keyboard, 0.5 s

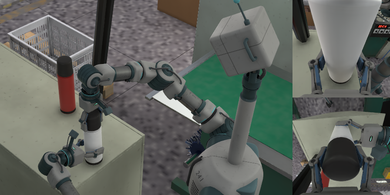R -147 1223 1333, 1 100 1, -68 1 -73, 64. L -141 1343 1337, 66 26 70, 73 -1 -68, 65. Base. Camera 1417, 3 63 77, 100 -4 0

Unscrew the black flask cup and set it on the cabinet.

R> r3 w1 q53 l1 x9 L> d1 e9 x9
